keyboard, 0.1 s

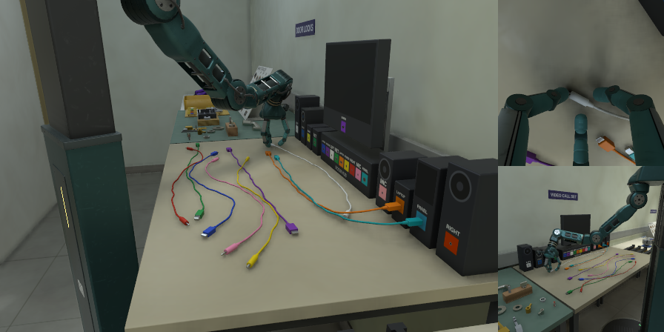R 81 339 1358, 0 100 0, 37 0 -93, 38, tips 0 -28 152, 24 14 152, -24 14 152. Base. Camera 1210, -1 30 95, 100 3 0

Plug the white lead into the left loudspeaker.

> f1
